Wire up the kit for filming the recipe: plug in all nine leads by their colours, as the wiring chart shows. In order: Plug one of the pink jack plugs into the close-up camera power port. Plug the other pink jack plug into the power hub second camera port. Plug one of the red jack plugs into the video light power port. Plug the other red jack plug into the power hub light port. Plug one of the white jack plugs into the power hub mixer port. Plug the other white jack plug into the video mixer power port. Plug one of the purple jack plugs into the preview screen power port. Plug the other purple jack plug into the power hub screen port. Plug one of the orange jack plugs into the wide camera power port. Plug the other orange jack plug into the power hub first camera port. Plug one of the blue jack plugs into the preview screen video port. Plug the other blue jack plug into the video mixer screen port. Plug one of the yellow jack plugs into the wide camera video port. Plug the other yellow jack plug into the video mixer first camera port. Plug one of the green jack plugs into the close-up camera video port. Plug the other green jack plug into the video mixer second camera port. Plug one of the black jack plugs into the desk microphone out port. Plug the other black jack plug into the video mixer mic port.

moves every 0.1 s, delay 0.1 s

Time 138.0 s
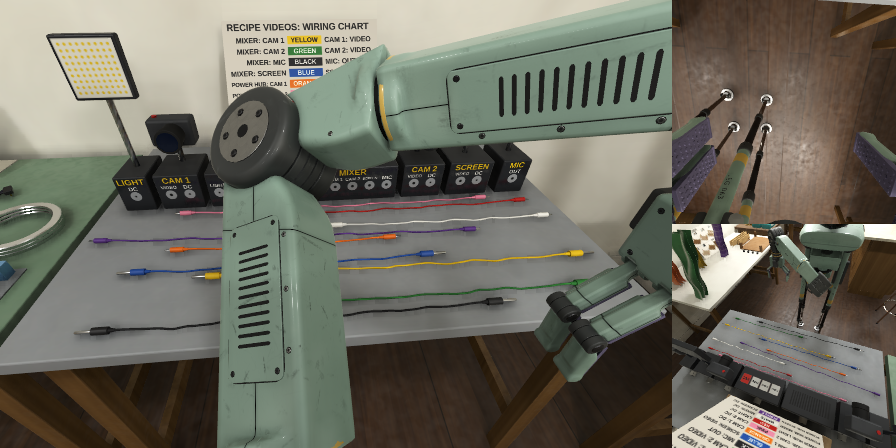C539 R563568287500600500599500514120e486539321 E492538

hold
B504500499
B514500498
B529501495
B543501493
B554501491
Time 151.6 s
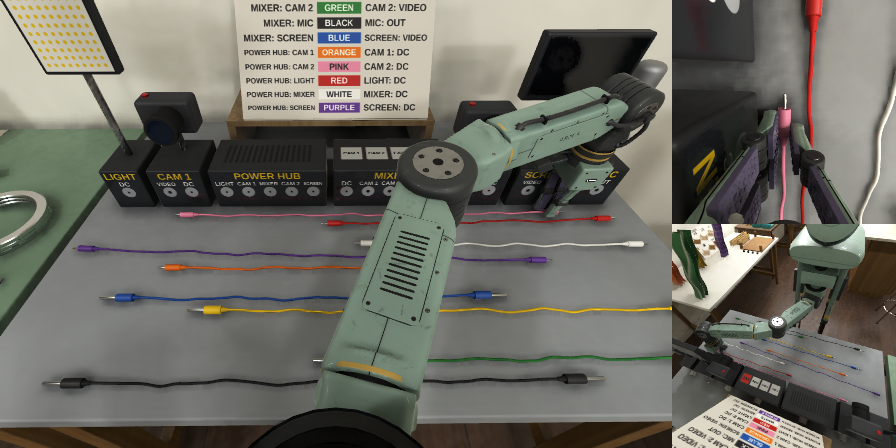C546 R614622376504599511501511401010e531570329 E500546

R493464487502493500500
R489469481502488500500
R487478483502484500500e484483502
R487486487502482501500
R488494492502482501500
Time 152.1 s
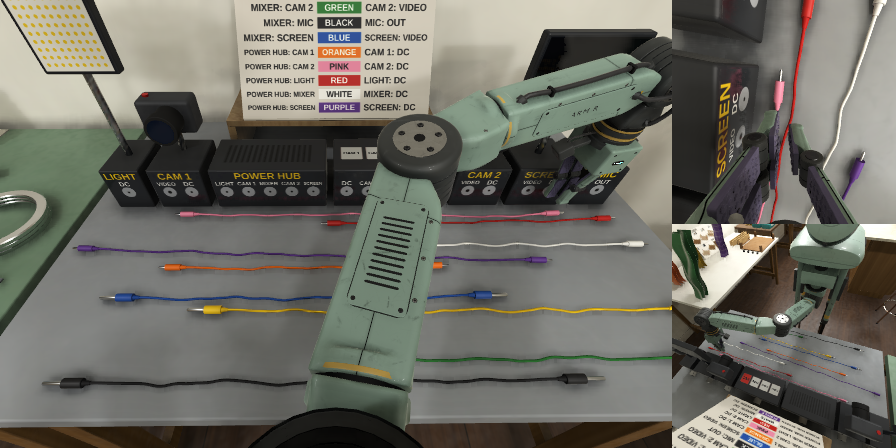C546 R609606369502599516520515403005e525562330 E500546

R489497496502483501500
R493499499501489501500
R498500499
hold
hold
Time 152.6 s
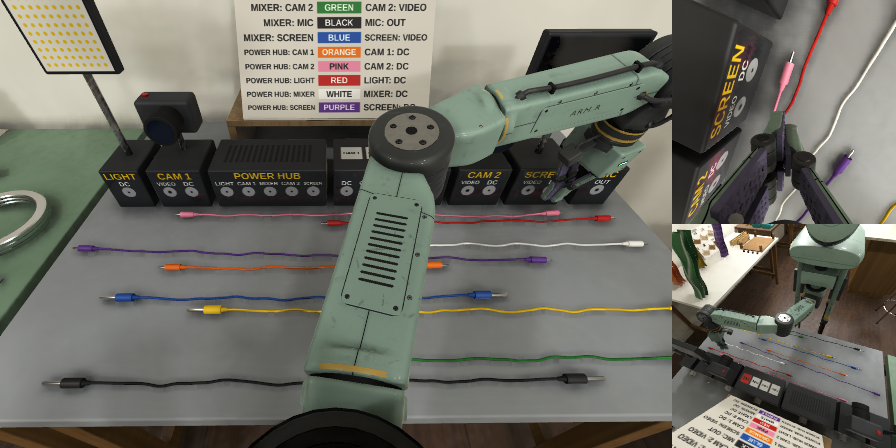C546 R606605367498598519538518410000e522560330 E500546

R509500499500506500510
R517501499499513500517
R522502501499516500500
R522504505499515500518
R521509513499513500500
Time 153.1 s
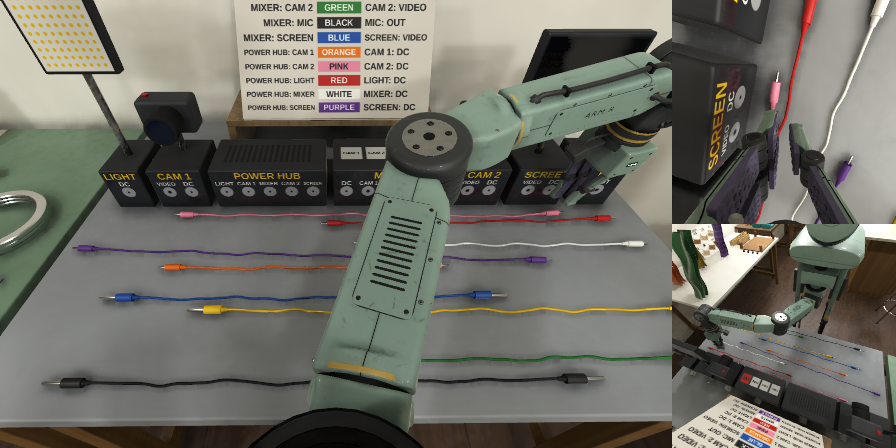C546 R613605367501598517522517404014e527561329 E500546

R518514519500511500500
R511511514
R504504505501502499500
hold
hold
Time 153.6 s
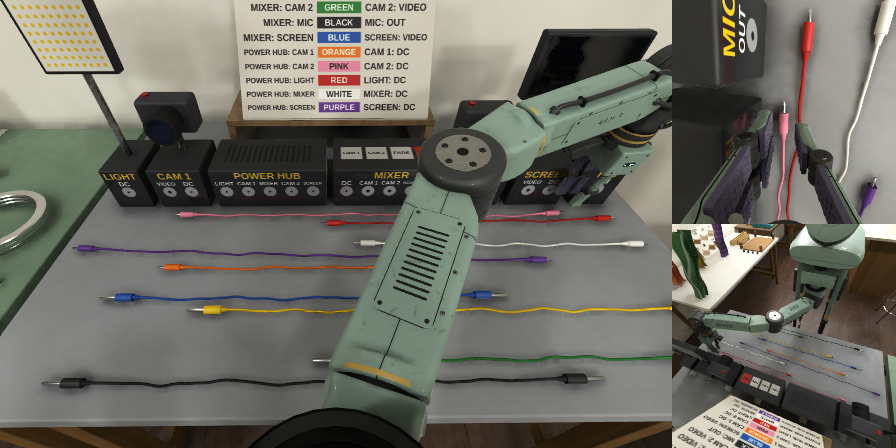C546 R619610373503599517509516402020e536564326 E500546

R493509503496501499500
R486519505492501499500
R486523505492500499500e491511506
R492521503495500500500
R497519502
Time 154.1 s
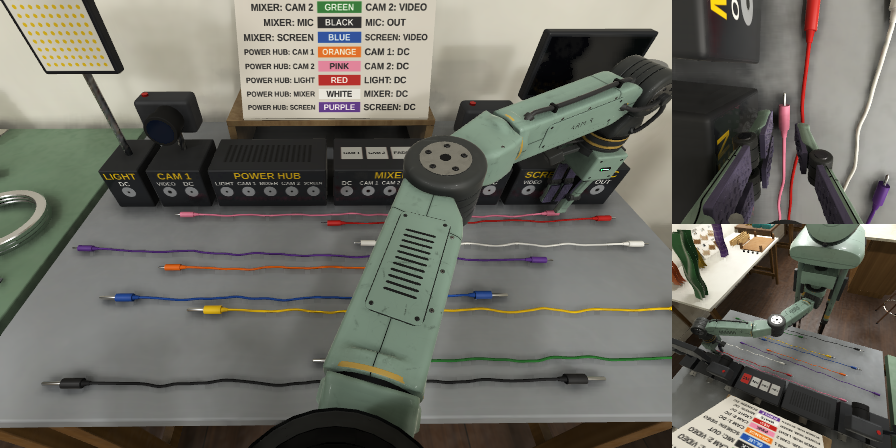C546 R614618374505600507509507401020e532569328 E500546

R499518501
R500510501
R500503500
hold
R500502500500500500480
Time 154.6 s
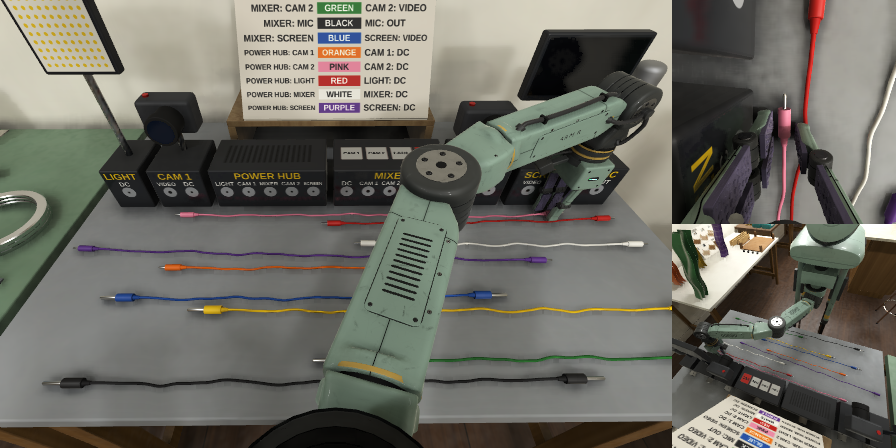C546 R614622375504600507509506401020e532571329 E500546

hold
hold
hold
hold
hold
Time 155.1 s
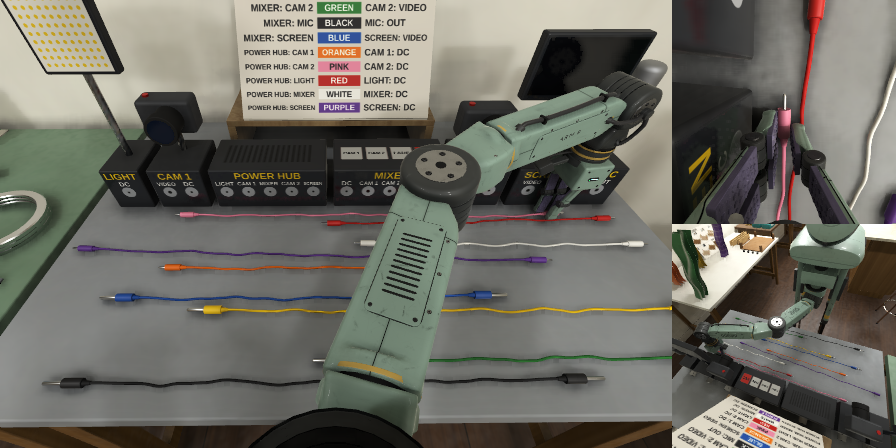C546 R614622375504600507509506401011e532571328 E500546

hold
hold
hold
hold
R500486499
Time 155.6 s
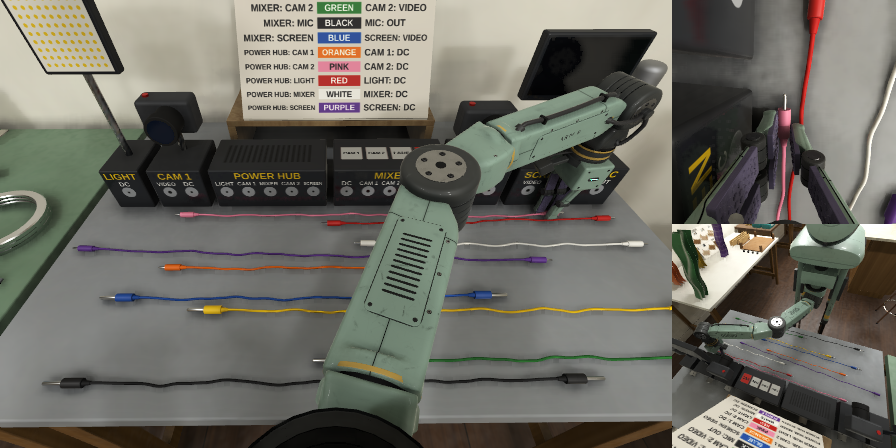C546 R614622375504600507509506401010e532571329 E500546

R498471496500499500500
R494464489501494500500
R489467484503488500500e481478503
R487476485503485501500e482483503
R487485488503483501500e485489502
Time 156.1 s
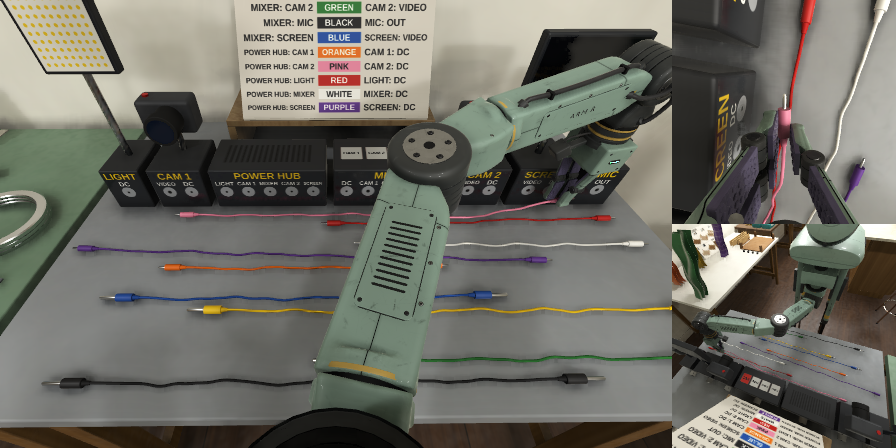C546 R611608370504599511520510403010e528564329 E500546

R488493492503482501500e490492502
R488496496503482502500
R489498498502482502500
R489500499503482502500
R489500500503483502500
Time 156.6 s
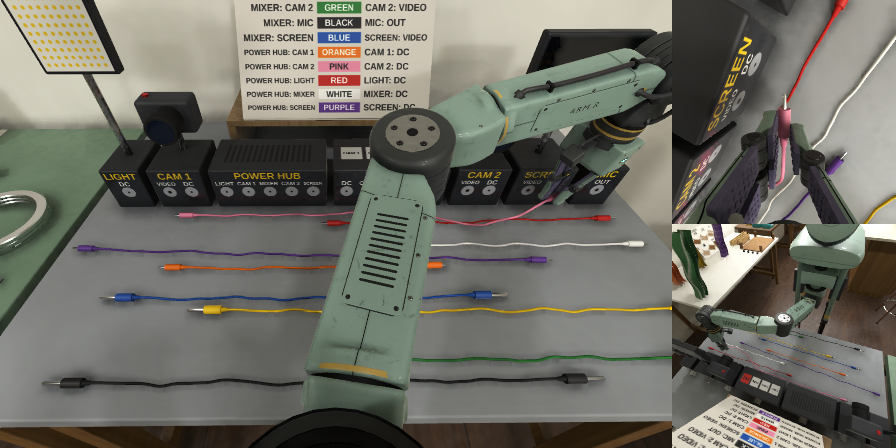C546 R604605367496599517553516417010e522560330 E500546

R489500500503483502500
R489500499502482503500e500494498
R489500499502482503500
R490499500503483503500
R490500500503483503500
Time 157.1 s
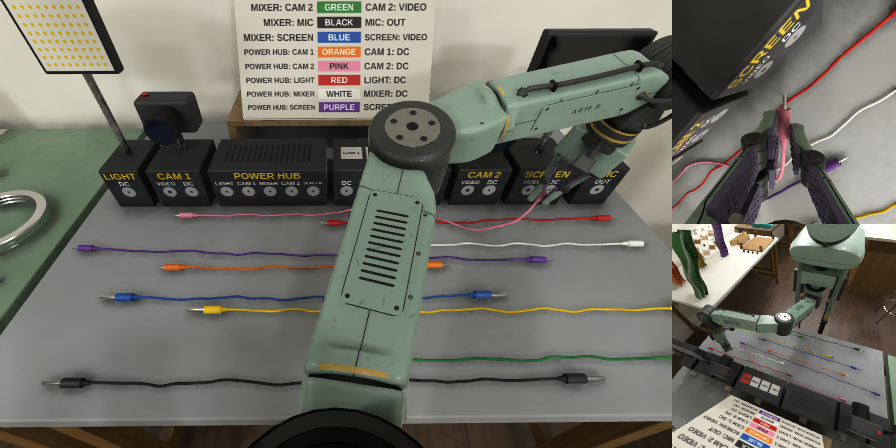C546 R598605367486597519576523439010e521558329 E500546

R490500499502482503500
R489500499502482504500
R490500499501483504500e504496497
R490501499501483504500e504492496
R489502500501482503500e503490496
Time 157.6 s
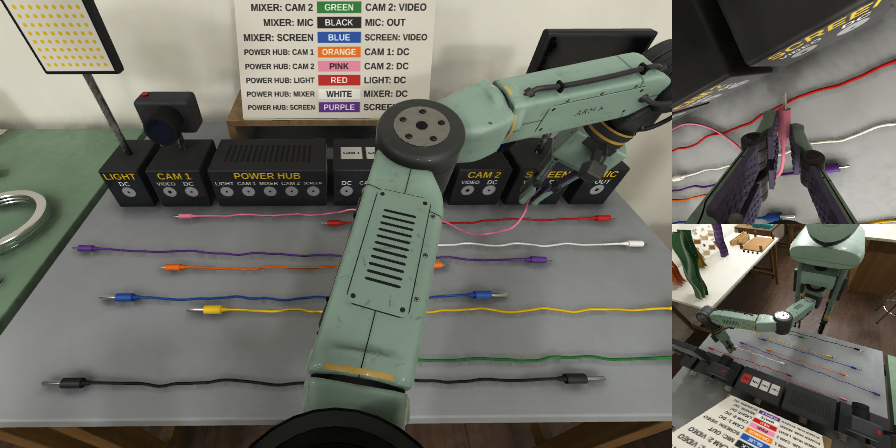C546 R593605366475596516589529464010e523557329 E500546

R488503502501482503500
R487508506501483504500
R486513509501483504500
R486517511500485503500
R487517512500488502500e502505501
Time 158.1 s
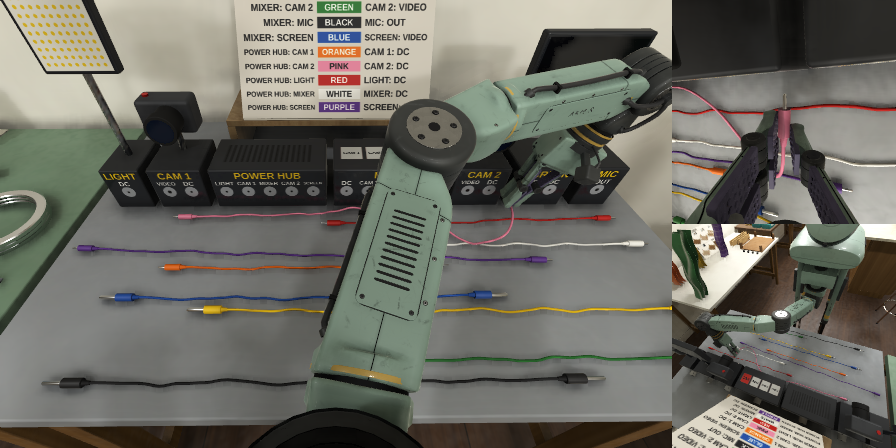C546 R587609369465593508593535494010e525557328 E500546

R492511508501493502500e500500499
R498503502e500500500
Re500499500
hold
hold
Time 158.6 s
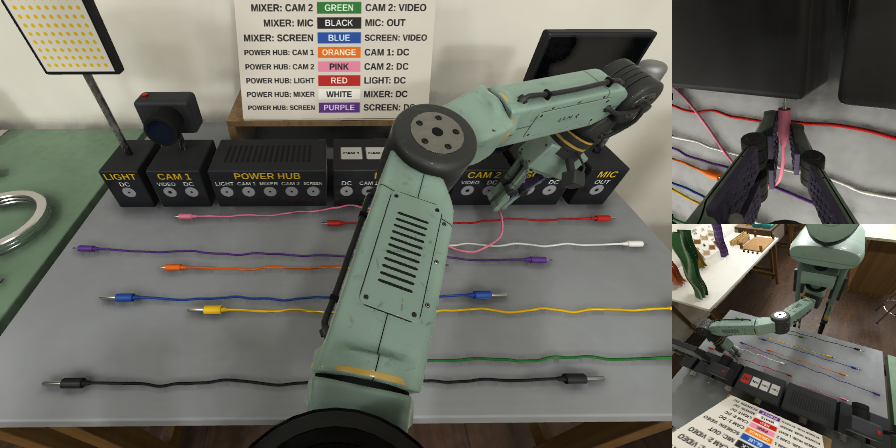C546 R584613371463593505593537502010e526558328 E500546

R500500504
R499500507499499500500
R499501507
R500501506
R500501505
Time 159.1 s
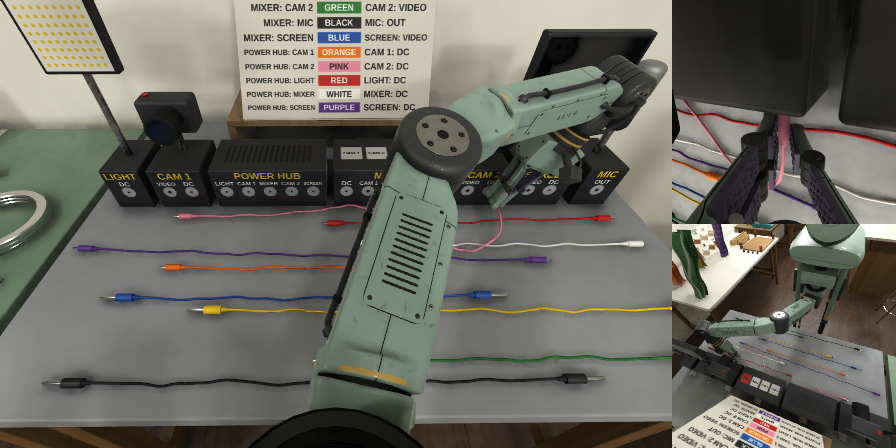C546 R584613374463593504593537502010e527559328 E500546

hold
hold
hold
R500501505
R500501509
R500501511
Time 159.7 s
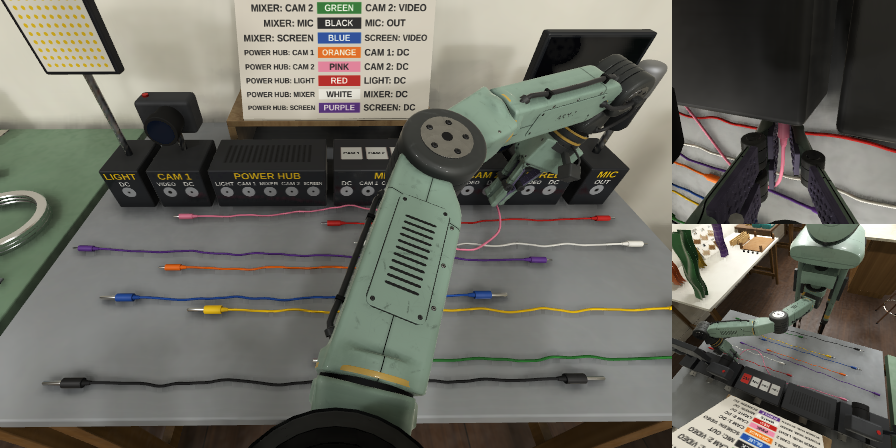C546 R584613375462593504593537502010e528560328 E500546

R499501512
R499502511502501499500
hold
hold
R500502503
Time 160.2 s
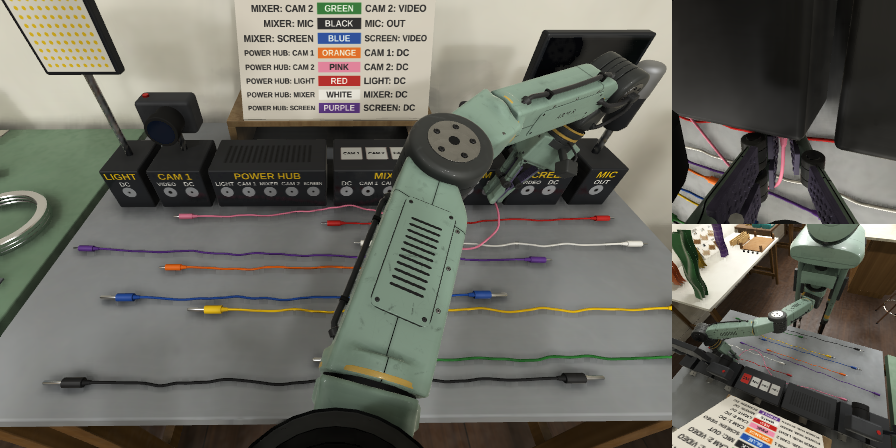C546 R584613377463593503593537502010e530561328 E500546

R500502499
hold
R500501499
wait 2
R500501499500500500511
hold
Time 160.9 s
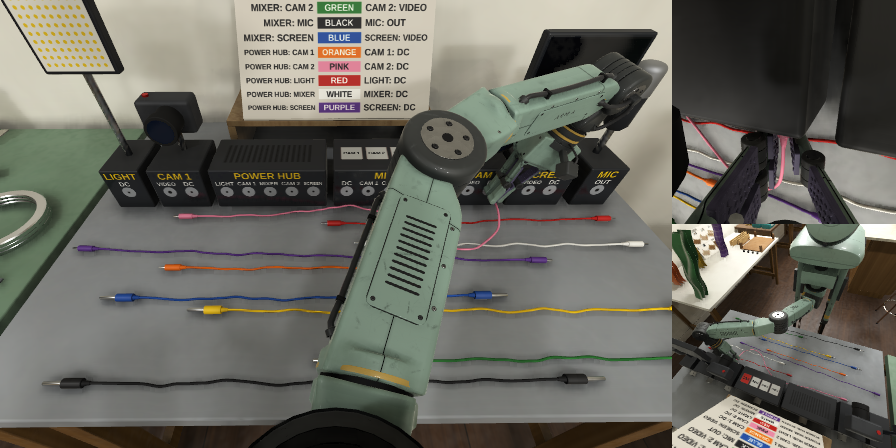C546 R584613377463593505593537503010e529560328 E500546

hold
hold
hold
hold
hold
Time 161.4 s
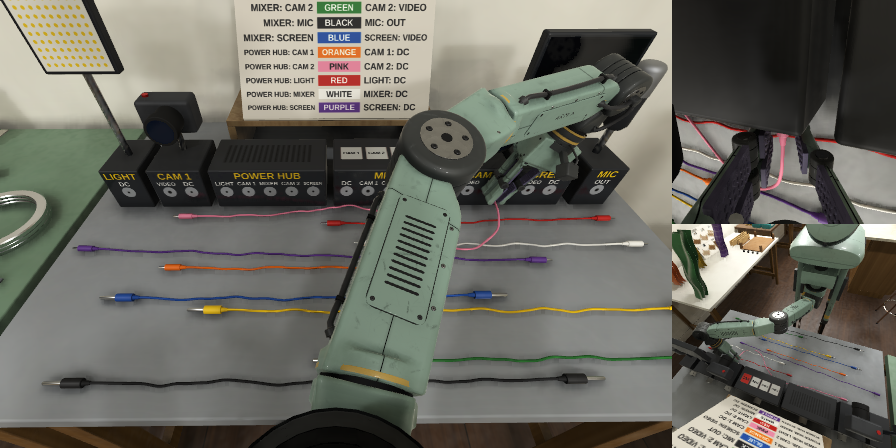C546 R584613376463593505593537502021e528560328 E500546

hold
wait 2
R496488491500496499500
R490477482500491497500e478483502
R479478479500486495500e462482505
R467487480500483495500e449486506
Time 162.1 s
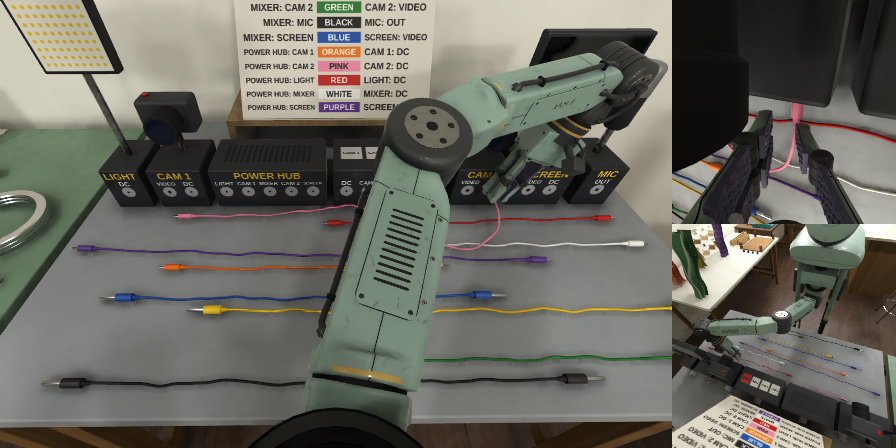C546 R581607371465594502593534510021e524557328 E500546

R456495486500483495500e441490505
R448498491501485495500
R445498496501486496500
R445499498500487496500e442496494
R444500499500487496500e443496490
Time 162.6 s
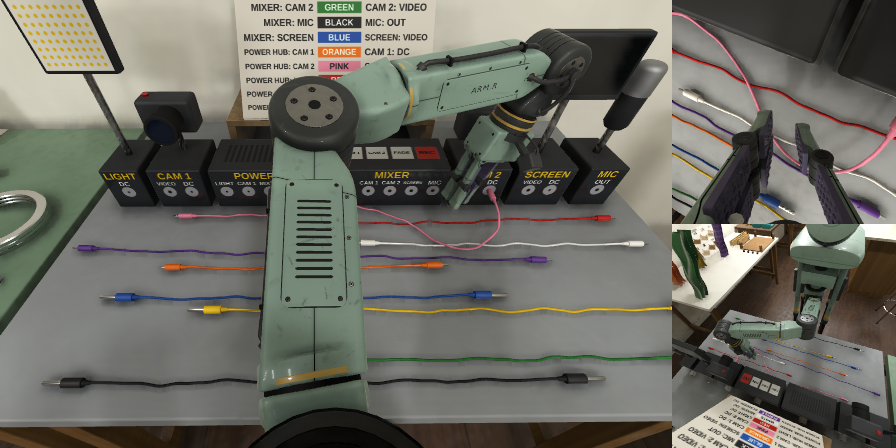C546 R556605366474597496590525537021e494552330 E500546

R446500499501487497500e447496486
R445500499501487497500e449497483
R446500499501488497500
R445500499502488497500
R445500499502487497500e454500475
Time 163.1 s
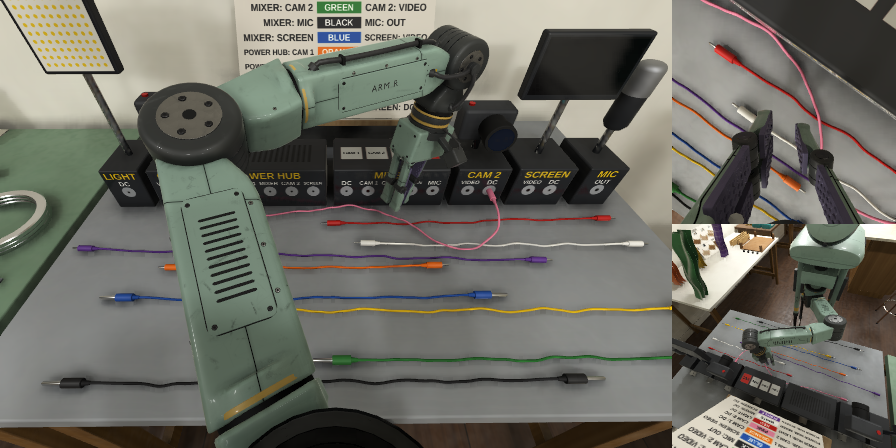C546 R527605366482598494580518557021e465550322 E500546

R445500500502487498500e458500473
R446500500502488498500e462501472
R447500499502488498500e464503471
R446500499502488498500e466502469
R446500499502488498500e469503469
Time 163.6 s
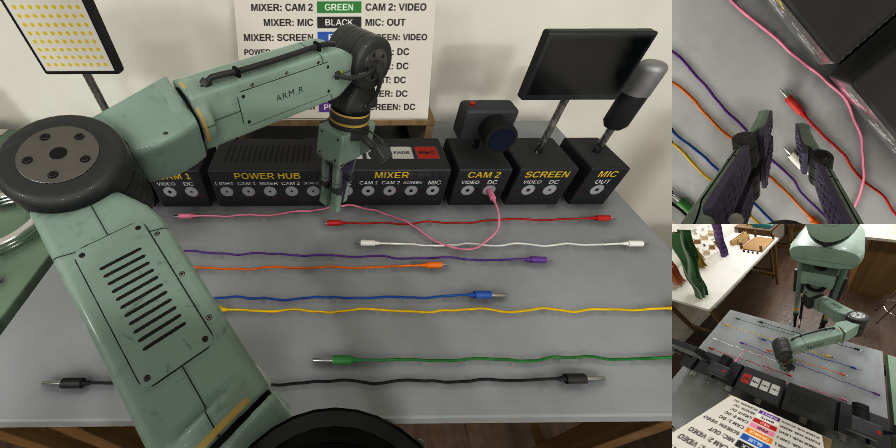C546 R498605365488599495566512575021e442551307 E500546

R446500500503488498500e472504469
R445500500503488498500e474504468
R446500499503488498500e477504469
R447500499503488498500e480504471
R445500500503488499500e483504472
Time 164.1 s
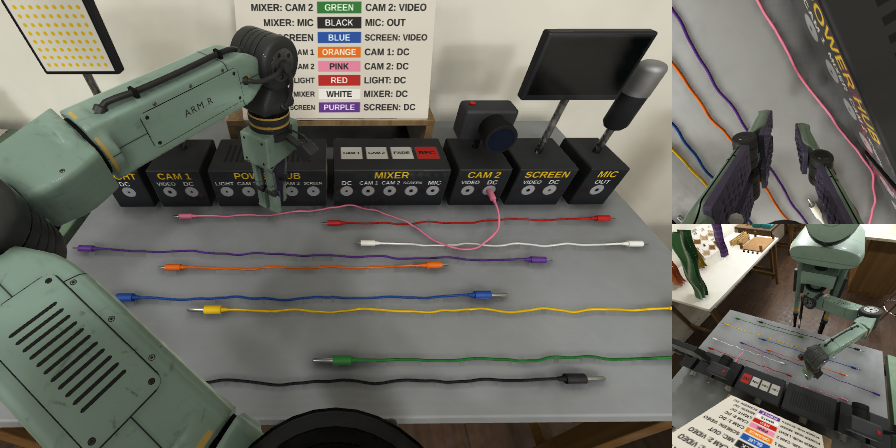C546 R468605365494600498548504588021e427553291 E500546

R446500500503488499500e485506474
R446500499504488499500e487505476
R445500499504488499500e489503478
R448501501504487499500
R449503504504486500500
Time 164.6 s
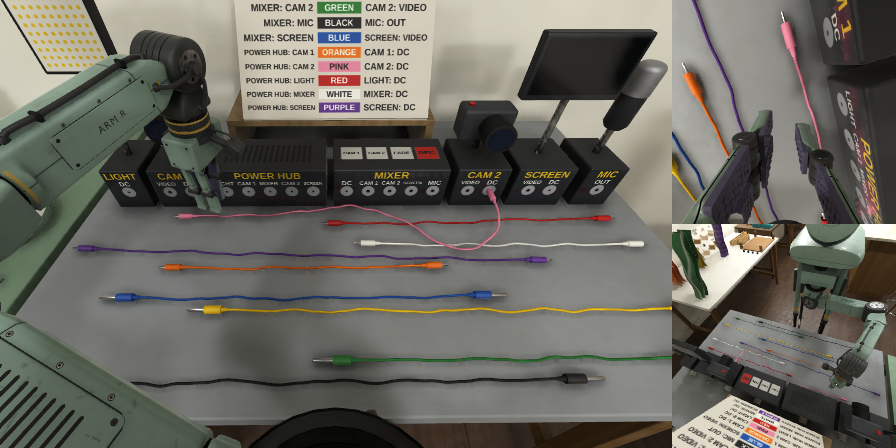C546 R439605365497600504527497596021e419556277 E500546

R452506507504486500500
R458510513505484500500e498506499
R467512518506484500500
R483508513504490501500
R495504506
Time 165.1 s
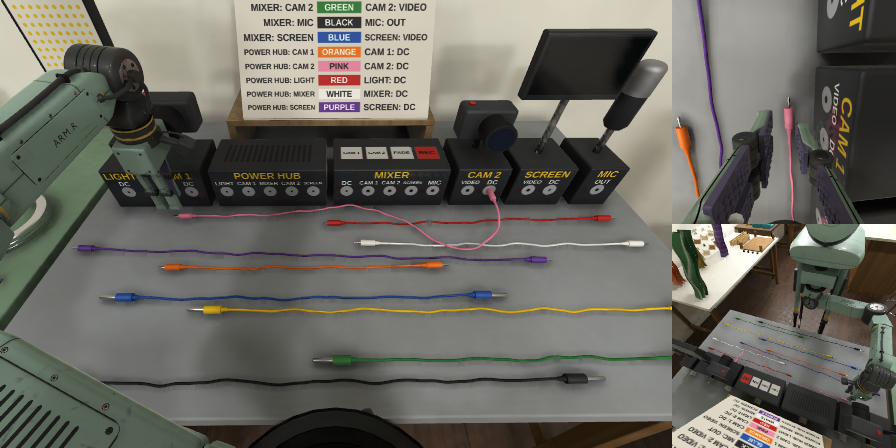C546 R418609371496599511500489599021e417560274 E500546

hold
R501500500
R501502500500499500500
R508509501499499500500
R515518502497500500500
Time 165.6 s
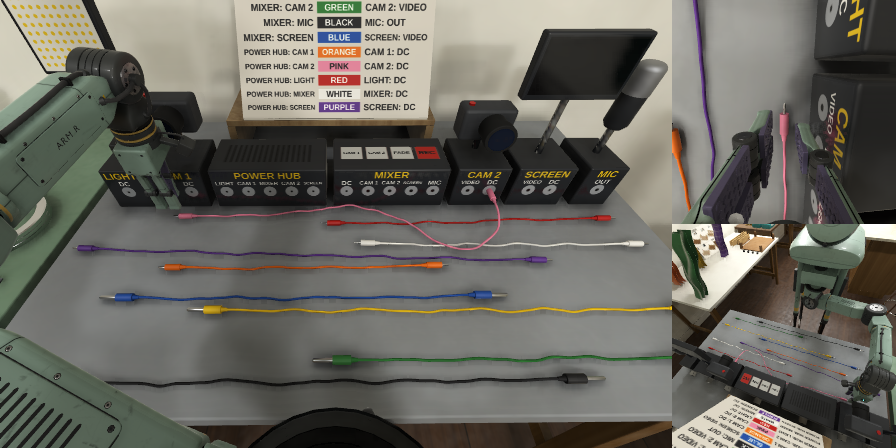C546 R419611372495599511498489599021e417561275 E500546

R514522502
R509521502
R504519501499500500500e500505503
R501517501
R500510501
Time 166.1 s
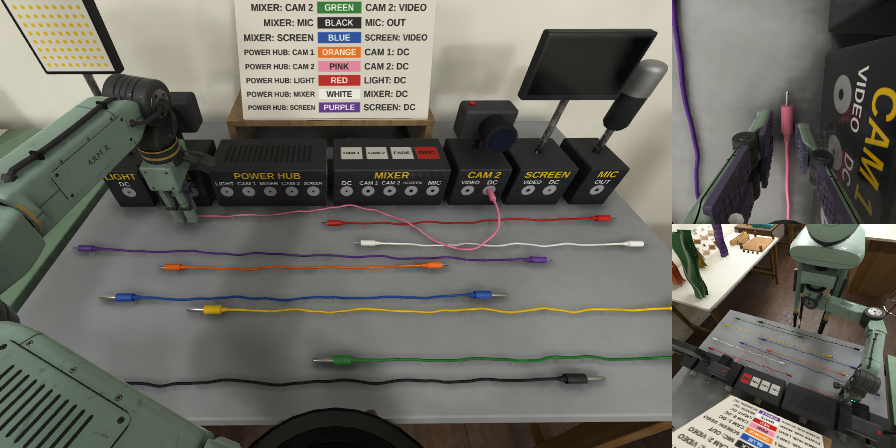C546 R423622372495600508498492600021e417565278 E500546

hold
hold
R500501500500500500479
hold
hold
hold
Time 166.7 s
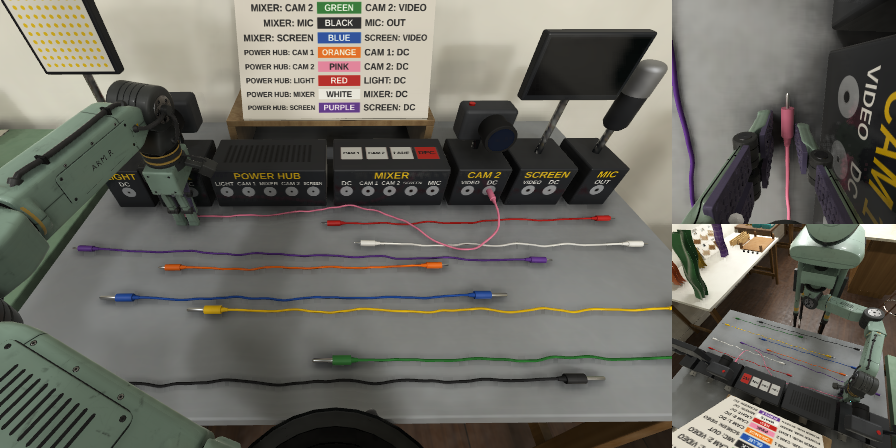C546 R423623372495600508498492600015e417566278 E500546

hold
hold
hold
hold
hold
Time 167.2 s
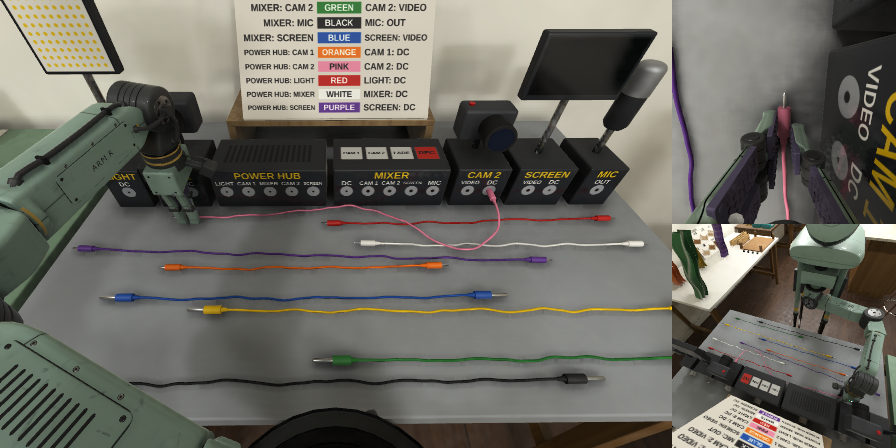C546 R423623372495600508498492600010e417565278 E500546

hold
R500485498
R502470496500502500500
R507463490500507500500
R512467486499512500500e500483489
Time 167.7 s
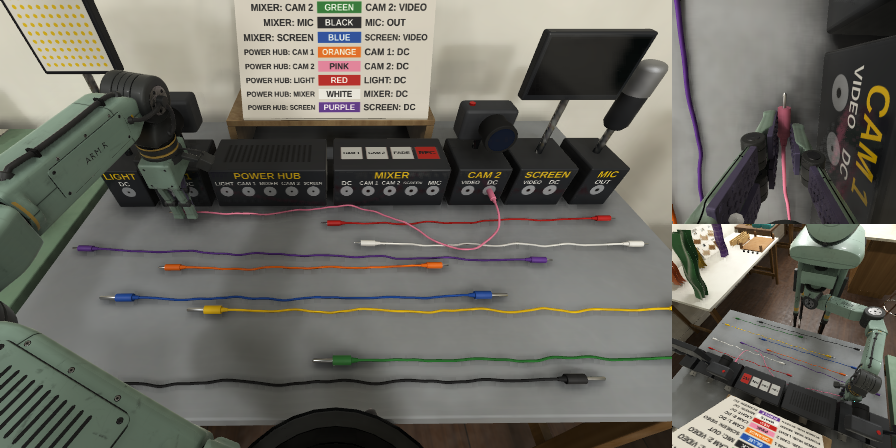C546 R423617372495600508499492600010e417563277 E500546

R516476487499516500500e500487490
R520485490499518500500e500493495
R522493494499518500500e500498499
R521497497498518500500e501499503
R522499499498518500500e502500505
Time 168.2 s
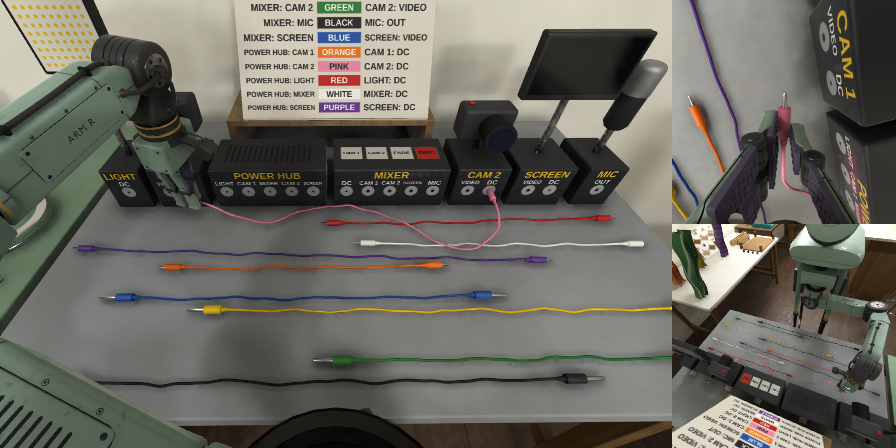C546 R433605366497600508531493595010e417558273 E500546

R523500500499518500500
R523500500499518500500
R523500499499518500500
R523500499499517500500
R523500500499518500500
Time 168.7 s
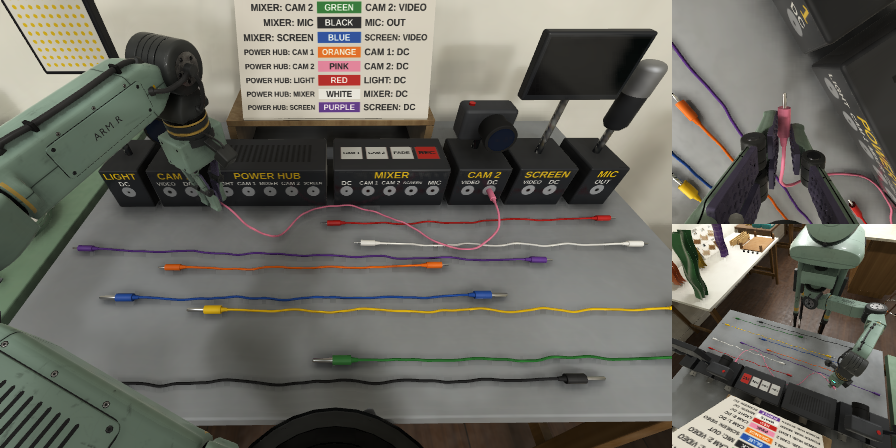C546 R444605365498600507558495581010e418558276 E500546

R523500500499518500500e503499507
R523501500499518500500
R523500500500518501500
R523500500500518501500
R523500499499518500500
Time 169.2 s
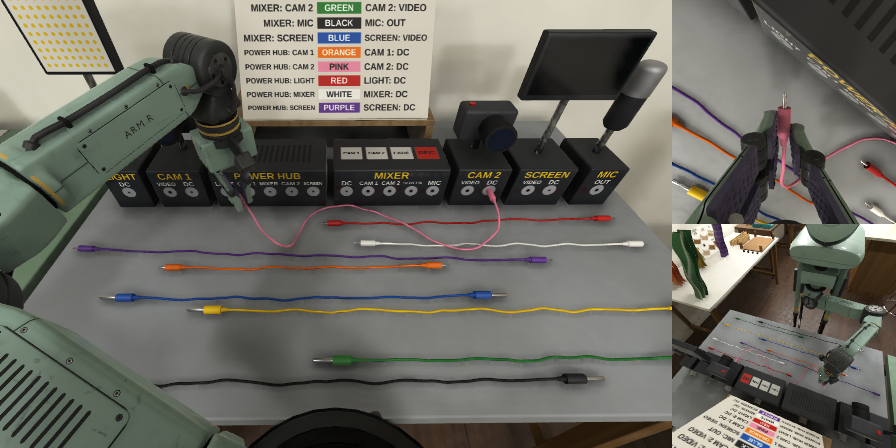C546 R456605365500600506581497558010e420559281 E500546

R523500500499518500500
R523502501500518501500e505500510
R522504502500518501500e506500511
R522508505500519501500e506504513
R521512509500518500500e508506517
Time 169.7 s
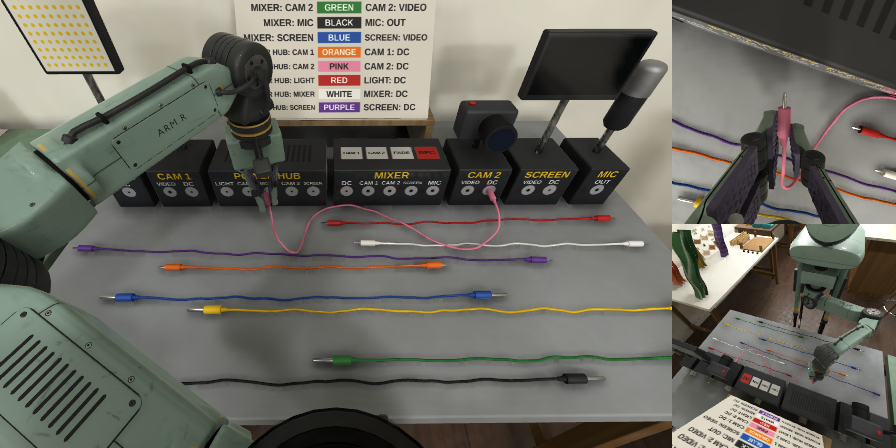C546 R470606366500600505597499524010e423560288 E500546

R518516512500515500500e508508517
R515517512500512501500e508511517
R508511508500507501500e505506510
R503504503
hold
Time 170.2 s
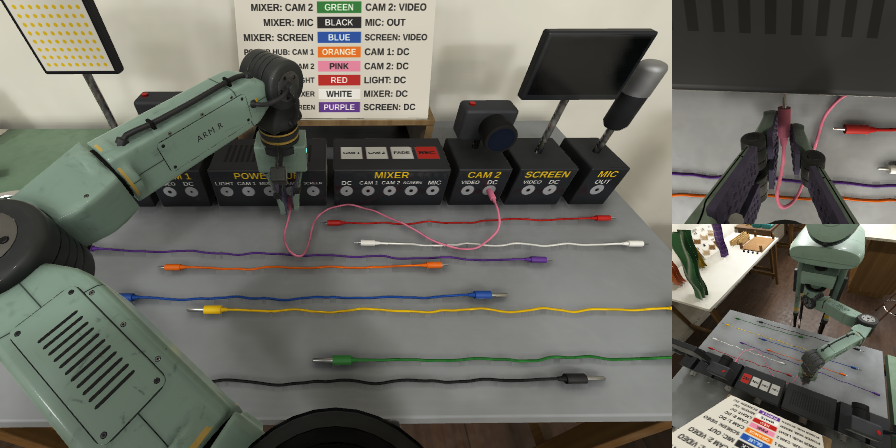C546 R477613370500600504600500503010e426564294 E500546

hold
R499500504
R499500507500501500500
R499500509
R499500510
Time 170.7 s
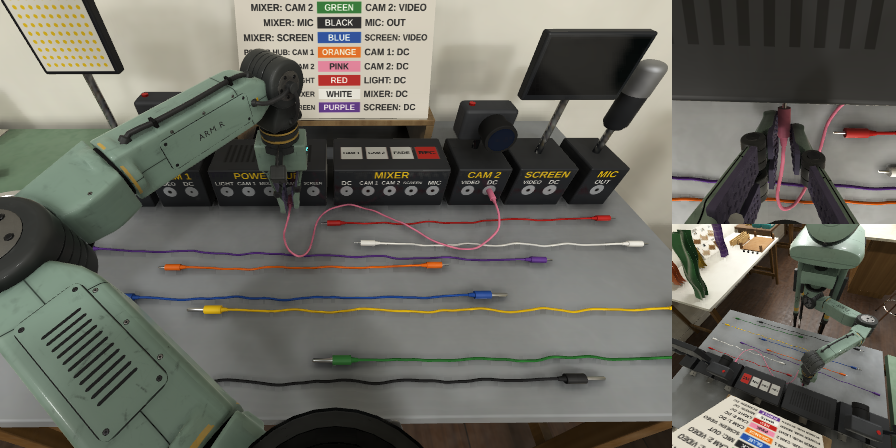C546 R477613372500600505600500502010e427564295 E500546

R500500512501500500500
R500500514
R500500511
hold
hold
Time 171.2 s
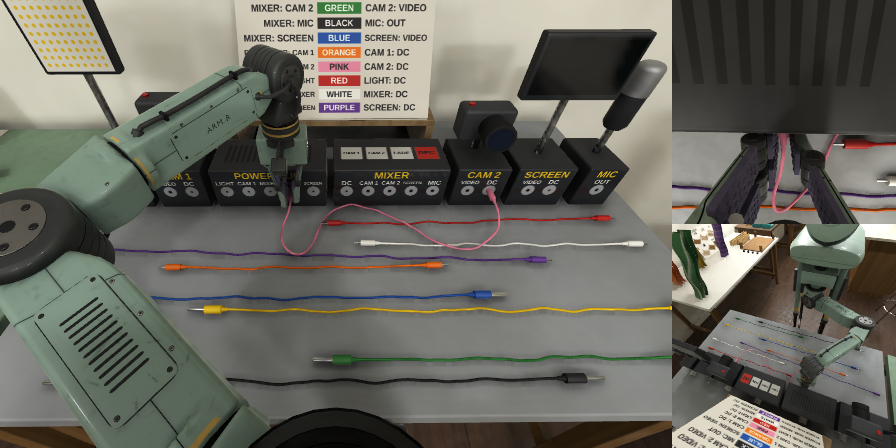C546 R477613376500600503600500502010e429564299 E500546

R500500502
R500500499
R500500498
hold
hold
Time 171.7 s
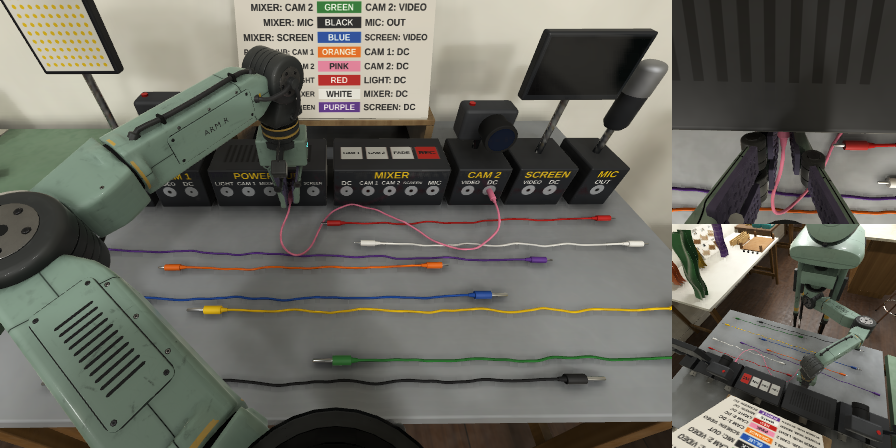C546 R477613375500600505600500502010e428564297 E500546

R500500499500500500510
hold
hold
hold
hold
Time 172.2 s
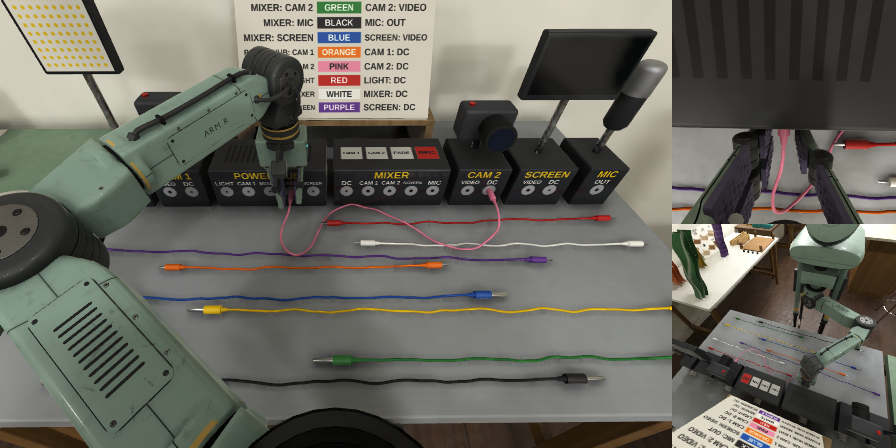C546 R477613375500600505600500502020e428564297 E500546

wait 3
R504488491500496500503
R507477482500491500500e498485492
R509479479500486500500e497482489
R510489482500483500500
R510496488499482499500
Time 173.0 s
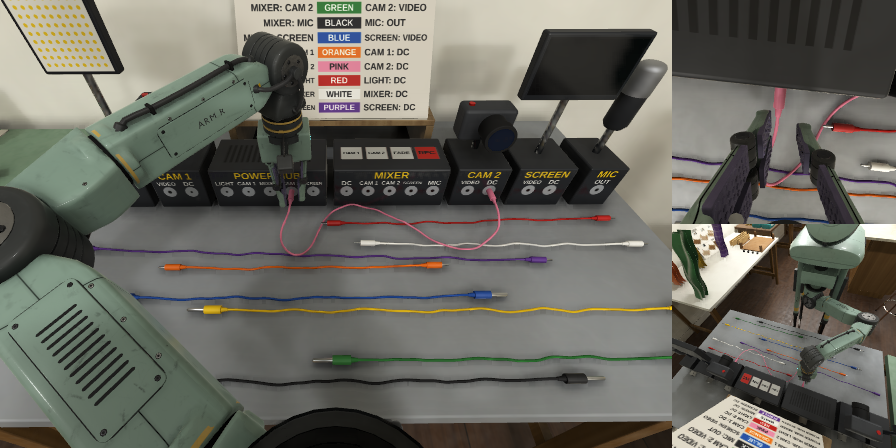C546 R479607370499600506599500514024e427560294 E500546

R508498493499482499500
R507498497500482500500
R507499499500482500500
R507500499500482500500
R506501499500482500500e504492502
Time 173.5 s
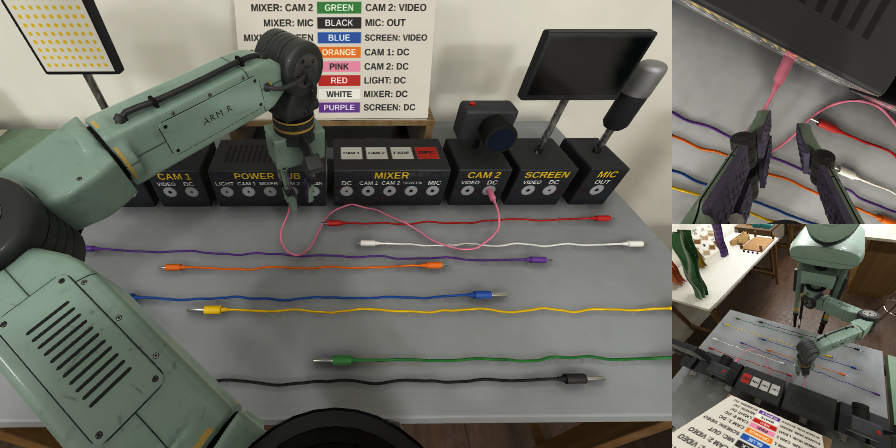C546 R483605366498600505589500546024e428557294 E500546

R505500500500483500500e504491501
R505500500500482500500
R506500500500482500500
R507500499500482499500
R507500499500482499500
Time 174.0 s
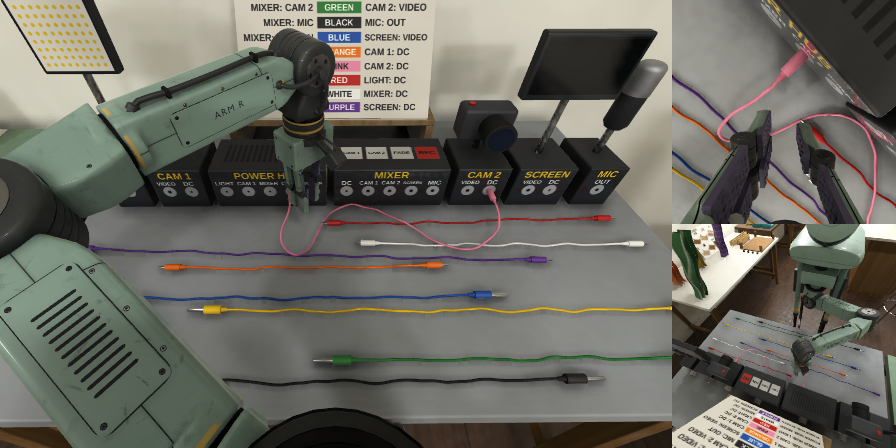C546 R487605365496600504568500573024e430553295 E500546

R506500499500482500500
R505500500500483500500e506491503
R506500500500482500500
R506500500500482500500
R507501500500482500500
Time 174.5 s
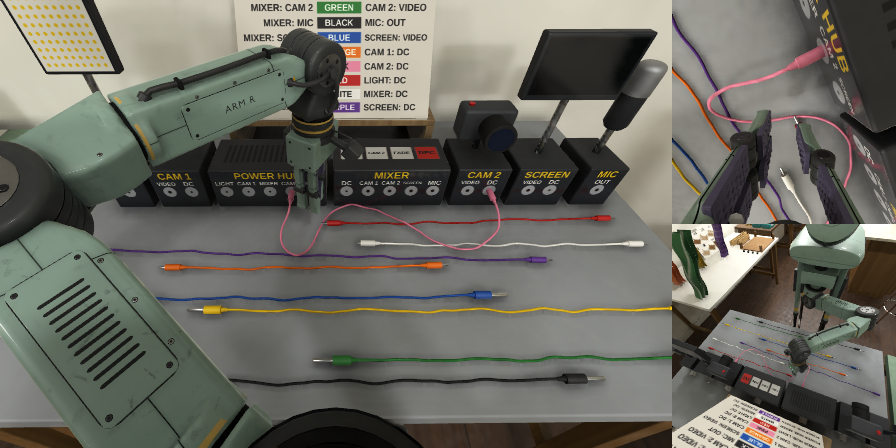C546 R490605365495600502538500593023e433549297 E500546

R508503502500482500500
R509505504500482500500
R511509506500482500500e509497509
R512512507500484500500e510498510
R508508505500490500500
